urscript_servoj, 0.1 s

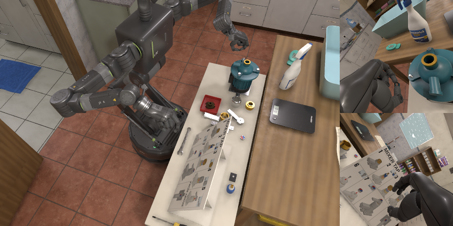R joints 110 106 -92 136 69 -51 9, 385 -392 1072, 43 -20 -88, 86 41 32, 35, tips 15 22 125, 24 72 126, 6 72 125, -10 40 66, -21 39 60. L joints 101 61 -94 132 56 -102 109, 420 282 999, 8 1 -100, -75 -66 -6, 2, tips 18 -34 106, 18 -58 108, 7 -44 64, -10 -42 58, -22 -41 52. Torso joints 283. Base. Camera 708 -831 1976, -33 46 -82, 85 53 -4
servoj([1.9235, 1.8454, -1.5973, 2.3754, 1.2107, -0.8924, 0.1585]) # right
rq_move(161) # right
set_thumb([0.015, 0.022, 0.125]) # right
set_index([0.024, 0.072, 0.126]) # right
set_middle([0.006, 0.072, 0.125]) # right
set_ring([-0.010, 0.040, 0.066]) # right
set_little([-0.021, 0.039, 0.060]) # right
servoj([1.7680, 1.0702, -1.6490, 2.2979, 0.9772, -1.7740, 1.8937]) # left
rq_move(249) # left
set_thumb([0.018, -0.034, 0.106]) # left
set_index([0.018, -0.058, 0.108]) # left
set_middle([0.007, -0.044, 0.064]) # left
set_ring([-0.010, -0.042, 0.058]) # left
set_little([-0.022, -0.041, 0.052]) # left
set_torso([0.283])
set_base([0.000, 0.000, 0.0000])

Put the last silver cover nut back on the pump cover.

servoj([1.9200, 1.8468, -1.6035, 2.3758, 1.2045, -0.8862, 0.1603]) # right
rq_move(160) # right
set_thumb([0.015, 0.021, 0.125]) # right
set_middle([0.006, 0.071, 0.125]) # right
servoj([1.8018, 0.8543, -1.7364, 2.0514, 1.1094, -1.9040, 2.2076]) # left
rq_move(255) # left
set_thumb([0.018, -0.035, 0.105]) # left
set_index([0.019, -0.054, 0.107]) # left
set_little([-0.021, -0.040, 0.053]) # left
set_torso([0.285])
set_base([0.000, 0.000, -0.0001])
